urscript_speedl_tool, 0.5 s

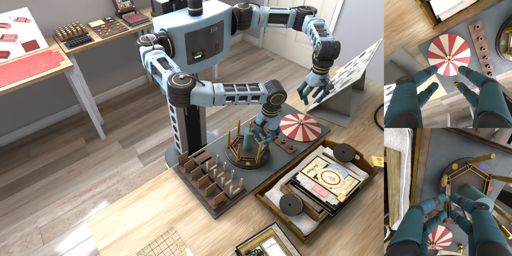R 234 731 652, -1 100 1, -79 -1 61, 4, tips 18 -10 131, 19 10 131, -19 10 131, -19 -10 131. L 454 682 816, 0 100 0, -99 0 -17, 36, tips 19 26 131, 19 -26 131, -19 -26 131, -19 26 131. Base. Camera 870, -5 71 70, 100 7 0

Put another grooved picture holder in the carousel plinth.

speedl(in_tool([-0.001, -0.002, 0.020, 0.00, 0.00, 0.00]), a=5) # right
rq_move(255) # right
set_thumb([0.000, 0.000, 0.000]) # right
set_index([0.000, 0.000, 0.000]) # right
set_middle([0.000, 0.000, 0.000]) # right
set_ring([0.000, 0.000, 0.000]) # right
speedl(in_tool([0.000, 0.000, 0.000, 0.00, 0.00, 0.00]), a=5) # left
rq_move(173) # left
set_thumb([0.000, 0.000, 0.000]) # left
set_index([0.000, 0.000, 0.000]) # left
set_middle([0.000, 0.000, 0.000]) # left
set_ring([0.000, 0.000, 0.000]) # left
set_base([0.000, 0.000, 0.000])
